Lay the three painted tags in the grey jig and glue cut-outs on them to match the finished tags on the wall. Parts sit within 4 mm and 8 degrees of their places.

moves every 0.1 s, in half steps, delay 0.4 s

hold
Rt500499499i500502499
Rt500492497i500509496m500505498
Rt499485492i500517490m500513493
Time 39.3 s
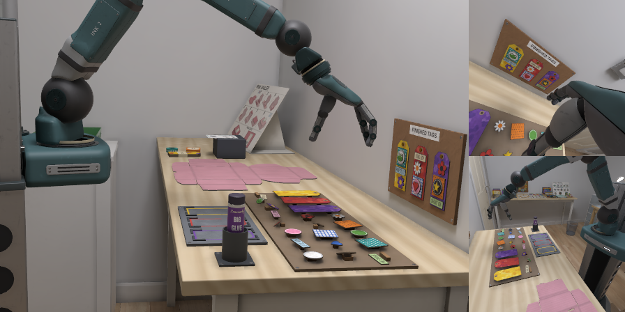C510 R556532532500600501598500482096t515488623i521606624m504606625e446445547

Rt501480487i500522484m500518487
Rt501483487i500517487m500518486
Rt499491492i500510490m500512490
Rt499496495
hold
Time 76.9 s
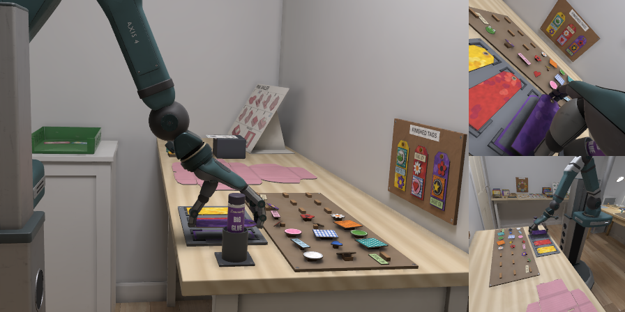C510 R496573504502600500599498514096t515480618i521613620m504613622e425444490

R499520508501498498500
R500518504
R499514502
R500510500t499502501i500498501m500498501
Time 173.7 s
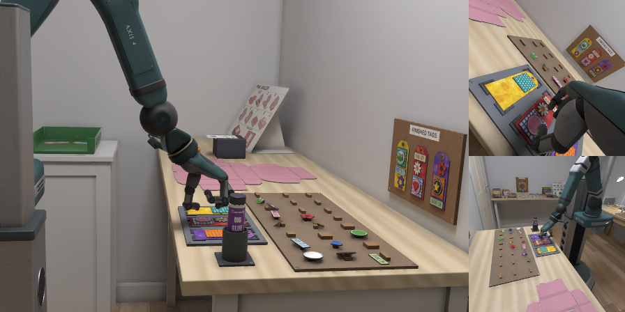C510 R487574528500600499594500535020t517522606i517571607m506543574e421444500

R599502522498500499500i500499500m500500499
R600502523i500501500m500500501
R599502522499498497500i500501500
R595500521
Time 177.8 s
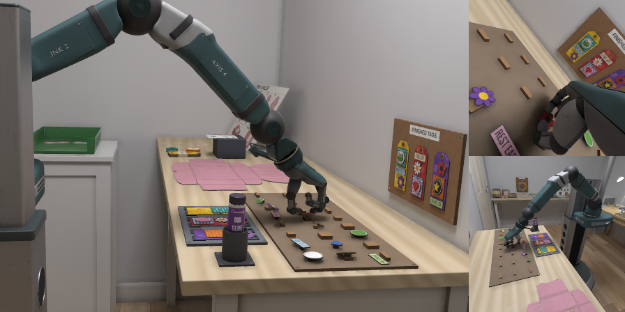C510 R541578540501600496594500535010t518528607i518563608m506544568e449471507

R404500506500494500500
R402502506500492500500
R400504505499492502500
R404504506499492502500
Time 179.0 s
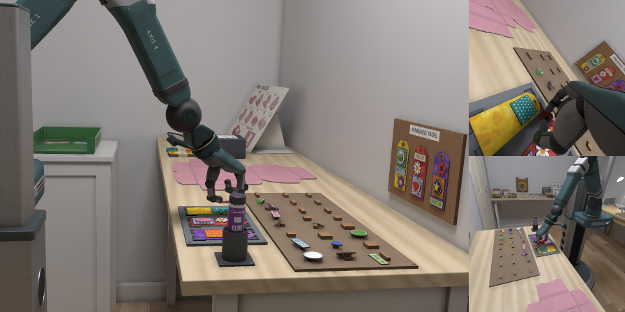C510 R495574542502600496588500547009t518529607i518563609m506544567e426448506

B499500500
B491500499
B477500498
B462500497
B451500496
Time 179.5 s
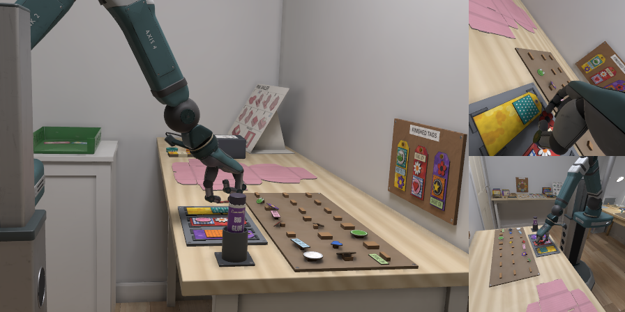C510 R495574542502600496588500548009t518529607i518563609m506544567e426448506

B447500495
B450500495
B458500496
B471500497
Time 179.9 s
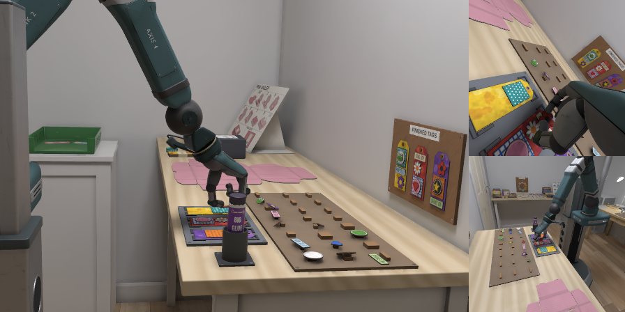C510 R497574530502600496588500547009t518529607i518563609m506544567e428448497

B487500498
hold
hold
hold
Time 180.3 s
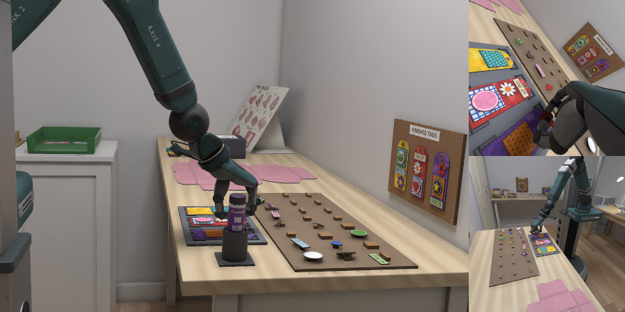C510 R502574508502600496589500546009t518529607i518563609m506544567e432448476

hold
hold
hold
hold
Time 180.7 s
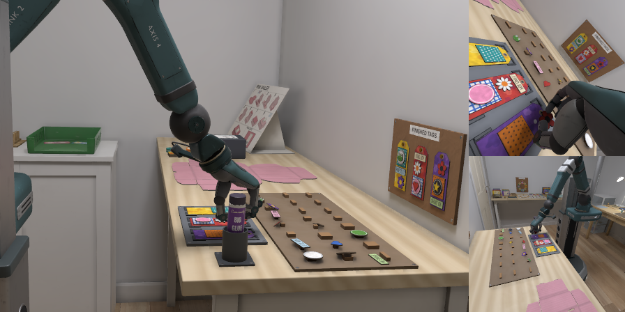C510 R502574507502600496589500546009t518529607i518563609m506544567e432448472

R499516504
R496530509500498500500
R497528507
R499520502
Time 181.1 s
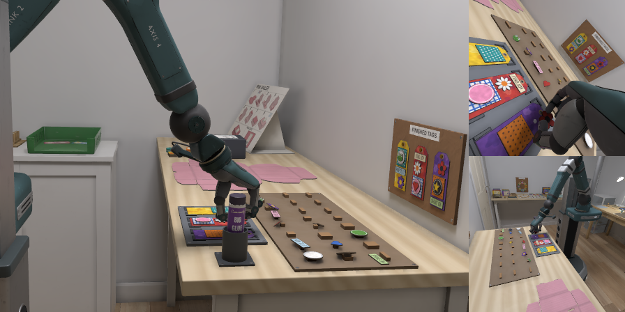C510 R502574507502600496589500546009t518529607i518563609m506544567e432448472

R500514500
R500510500t500502499i500497499
Rt500501500i500499500
Rt500499500i500501500
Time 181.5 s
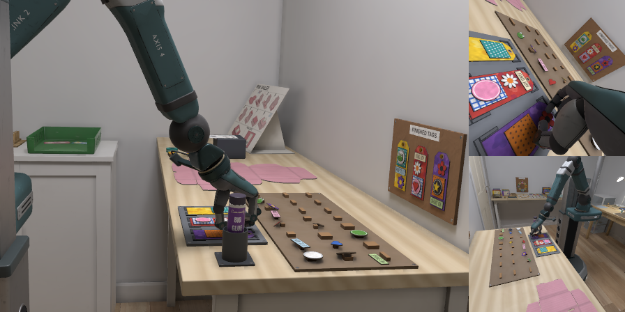C510 R502579508502600496588500547009t518529607i518563609m506544567e435450474

Rt500496500i500503500
Rt500494500i500506500
Rt499496500i499506499m500500503
Rm500499505
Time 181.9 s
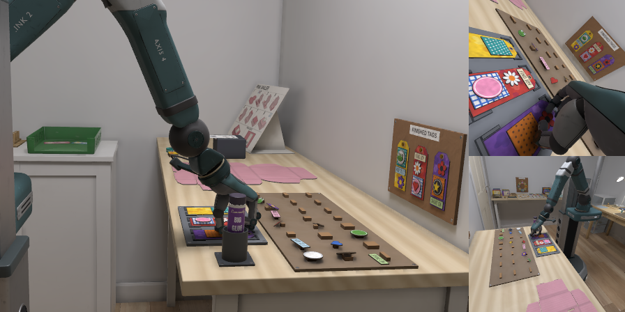C510 R502581508502600496588500547009t518529607i518563609m506544567e437451475

Rm500500505
Rm500500504
Rt500500499m500500503
hold
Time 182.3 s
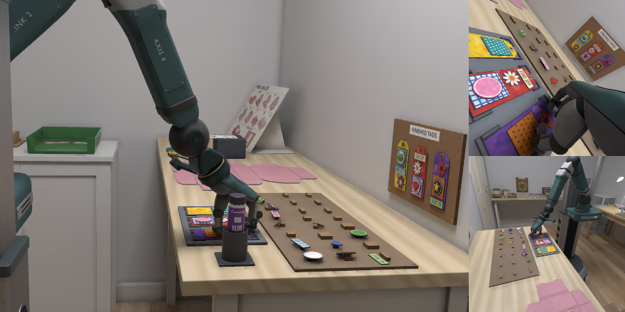C510 R502581508502600496588500547017t517524607i517569608m506544568e437451475

hold
R500492500
R498482499t499495501i499506500
R500464496500502500500
R500446489500504500500t499495500
